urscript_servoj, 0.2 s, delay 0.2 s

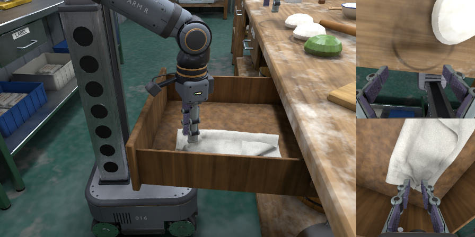R joints -41 35 100 30 -59 -10, 189 -378 701, -2 -2 -100, 31 -95 2, 24. L joints 22 0 78 0 -99 0, 532 216 855, 0 0 -100, 0 -100 0, 106. Torso joints 805. Camera 164 -908 1079, 0 84 -54, 100 -1 -3
servoj([-0.7091, 0.6114, 1.7442, 0.5156, -1.0313, -0.1800]) # right
rq_move(198) # right
servoj([0.3778, -0.0007, 1.3535, -0.0023, -1.7317, -0.0007]) # left
rq_move(0) # left
set_torso([0.805])

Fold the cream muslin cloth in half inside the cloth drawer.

servoj([-0.7185, 0.6349, 1.7542, 0.5418, -1.0214, 0.1400]) # right
